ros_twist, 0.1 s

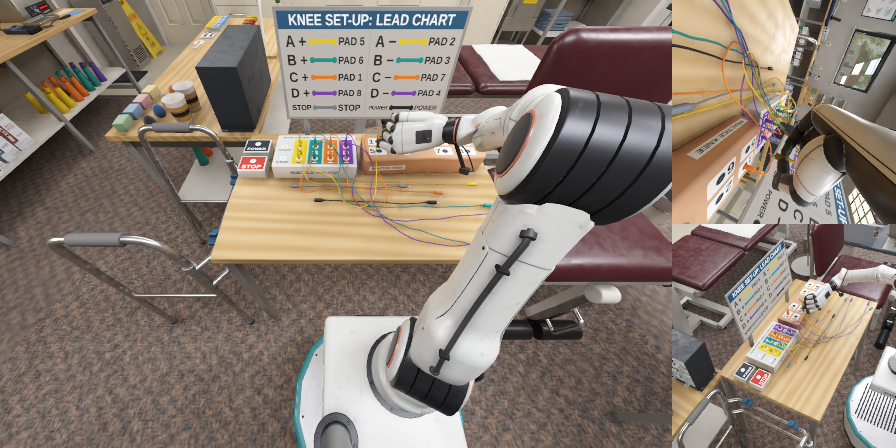R 695 -18 160, 87 26 -41, -31 95 -5, 0, tips 25 53 154, 26 79 156, 9 64 89, -14 61 80, -31 59 72. Base. Head 0 54. Camera 14 156 625, 58 0 -81, 0 -100 0

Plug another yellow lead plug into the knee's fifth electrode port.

twist: {linear: {x: 0.094, y: 0.056, z: -0.064}, angular: {x: 0.19, y: -0.13, z: -0.12}}
gripper: {position: 0.000}
thumb: {thumb_x: 0.000, thumb_y: 0.000, thumb_z: 0.000}
index: {index_x: 0.000, index_y: 0.000, index_z: 0.000}
middle: {middle_x: 0.000, middle_y: 0.000, middle_z: 0.000}
ring: {ring_x: 0.000, ring_y: 0.000, ring_z: 0.000}
little: {little_x: 0.000, little_y: 0.000, little_z: 0.000}
cmd_vel: {linear: {x: 0.000, y: 0.000}, angular: {z: 0.00}}
head: {pan: 0.00, tilt: 0.00}
